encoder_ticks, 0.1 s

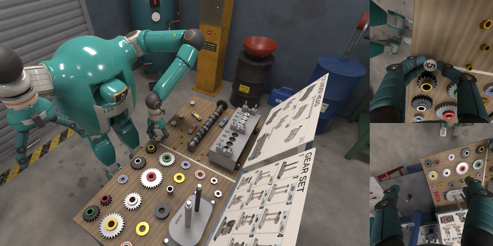R joints 125 85 -84 96 -62 107 131, 418 -319 1204, 0 0 -100, 0 100 0, 126, tips 0 -75 146, 12 74 147, -12 74 147. L joints 114 42 -115 123 -93 52 120, 334 80 848, 0 1 -100, 94 35 1, 20, tips 0 19 145, 12 -18 147, -12 -19 147. Torso joints 471. Base. Camera 901 -341 1629, -49 53 -70, 73 69 1
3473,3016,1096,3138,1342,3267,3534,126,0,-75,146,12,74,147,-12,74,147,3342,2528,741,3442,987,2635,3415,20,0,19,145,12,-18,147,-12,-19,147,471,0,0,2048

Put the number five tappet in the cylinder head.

3473,3016,1096,3138,1342,3266,3535,126,0,-75,146,12,74,147,-12,74,147,3359,2553,751,3449,1016,2646,3387,5,0,12,143,12,-12,145,-12,-12,145,471,0,0,2048
